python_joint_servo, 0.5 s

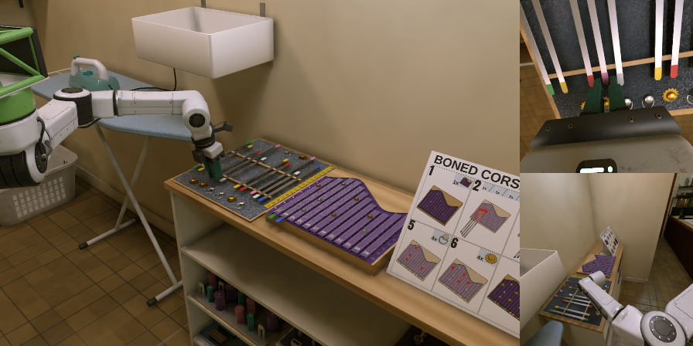R joints -29 86 96 85 -78 -73 143, 881 -155 35, 22 -8 -97, -35 -94 0, 15. Torso joints 328. Base. Camera -269 -798 752, 81 34 -48, 38 -93 -3
arm.servo_j([-0.509, 1.500, 1.670, 1.481, -1.362, -1.277, 2.491])
arm.gripper.move(0.015)
torso.move(0.328)
base.move(0.000, 0.000, 0.000)

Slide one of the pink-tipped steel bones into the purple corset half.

arm.servo_j([-0.509, 1.487, 1.677, 1.478, -1.350, -1.269, 2.491])
arm.gripper.move(0.000)
